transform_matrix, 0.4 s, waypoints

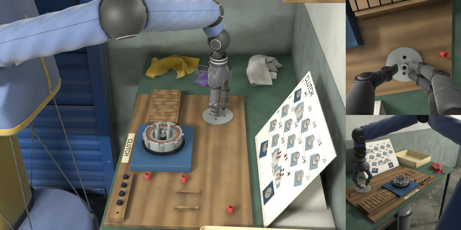R 790 136 853, 0 1 -100, 6 100 1, 25, tips 0 -24 176, 15 23 178, -15 23 178. Base. Camera 1049 -1318 1805, -23 80 -56, 96 26 -3
matrix: -0.998 0.065 0.004 0.790 0.065 0.998 0.005 0.136 -0.004 0.005 -1.000 0.853; gripper: 0.025; thumb: 0.000 -0.024 0.176; index: 0.015 0.023 0.178; middle: -0.015 0.023 0.178
base: 0.000 0.000 0.000

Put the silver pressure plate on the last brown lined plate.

matrix: -0.998 0.065 0.005 0.790 0.065 0.998 0.005 0.135 -0.005 0.006 -1.000 0.840; gripper: 0.016; thumb: 0.000 -0.021 0.177; index: 0.015 0.019 0.178; middle: -0.015 0.019 0.178
